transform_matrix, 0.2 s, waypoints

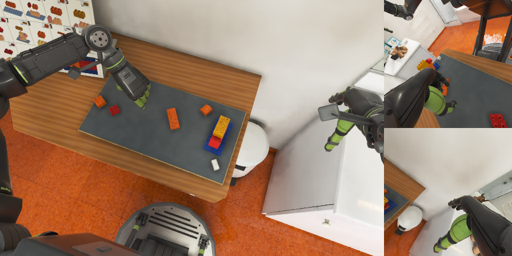R 488 -313 1064, 0 0 -100, 100 0 0, 96, tips 15 -12 123, 21 106 124, 4 106 125, -13 107 122, -28 104 102. L 478 199 869, 1 0 -100, 42 91 1, 25, tips 15 -19 124, 15 -75 125, 6 -43 74, -10 -40 66, -21 -39 59. Base. Camera 193 -85 1563, 34 12 -93, 32 -95 0
right matrix: 0.000 1.000 -0.002 0.488 1.000 0.000 0.001 -0.313 0.001 -0.002 -1.000 1.064; gripper: 0.096; thumb: 0.015 -0.012 0.123; index: 0.021 0.106 0.124; middle: 0.004 0.106 0.125; ring: -0.013 0.107 0.122; little: -0.028 0.104 0.102
left matrix: -0.908 0.420 0.013 0.478 0.420 0.908 0.004 0.199 -0.010 0.009 -1.000 0.869; gripper: 0.025; thumb: 0.015 -0.019 0.124; index: 0.015 -0.075 0.125; middle: 0.006 -0.043 0.074; ring: -0.010 -0.040 0.066; little: -0.021 -0.039 0.059
base: 0.000 0.000 0.000

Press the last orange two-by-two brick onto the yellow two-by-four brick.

right matrix: 0.000 1.000 -0.002 0.488 1.000 0.000 0.002 -0.313 0.002 -0.002 -1.000 1.064
left matrix: -0.884 0.467 0.012 0.477 0.467 0.884 0.007 0.252 -0.007 0.012 -1.000 0.857; index: 0.016 -0.074 0.125
